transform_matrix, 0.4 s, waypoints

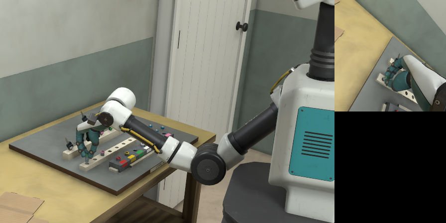R 627 -202 74, 0 0 -100, 96 -28 0, 6, tips 15 36 125, 24 56 125, 7 57 126, -10 40 61, -21 40 55. Base. Camera 79 1024 773, 23 -90 -38, -96 -28 9
matrix: 0.279 0.960 0.002 0.627 0.960 -0.279 -0.004 -0.202 -0.003 0.003 -1.000 0.074; gripper: 0.006; thumb: 0.015 0.036 0.125; index: 0.024 0.056 0.125; middle: 0.007 0.057 0.126; ring: -0.010 0.040 0.061; little: -0.021 0.040 0.055
base: 0.000 0.000 0.000

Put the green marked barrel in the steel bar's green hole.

matrix: 0.257 0.966 -0.003 0.600 0.966 -0.257 -0.001 -0.234 -0.002 -0.002 -1.000 0.094; gripper: 0.000; thumb: 0.016 0.042 0.123; index: 0.023 0.052 0.124; middle: 0.007 0.054 0.124; ring: -0.011 0.042 0.059; little: -0.022 0.041 0.053
